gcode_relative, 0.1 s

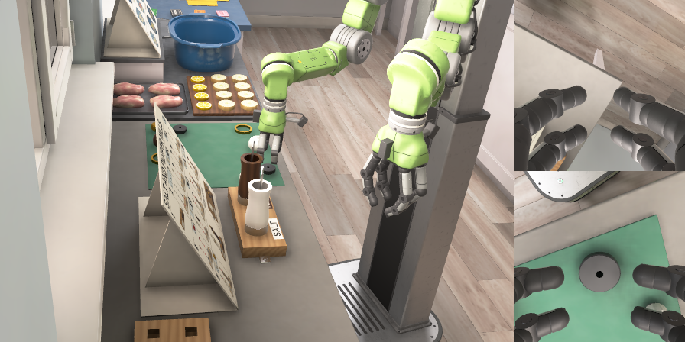R 349 -76 48, 0 1 -100, 52 86 0, 48, tips 18 -32 130, 18 32 130, -18 32 130, -18 -32 131. L 384 502 287, -1 0 -100, -26 97 0, 21, tips 18 18 147, 18 -18 147, -18 -18 146, -18 18 147. Base. Camera 994 1253 887, -36 -78 -51, -92 37 8

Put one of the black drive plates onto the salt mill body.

T1 G91 G1 X-0.2 Y-0.1 Z-11.8 A0.0 B0.0 C0.0 S42.0
T1 M100 (index) 0.0 -1.6 -1.0
T1 M100 (middle) 0.0 -1.6 -1.0
T1 M100 (ring) 0.0 1.6 -1.0
T2 G91 G1 X0.0 Y0.0 Z0.0 A0.0 B0.0 C0.0 S21.2
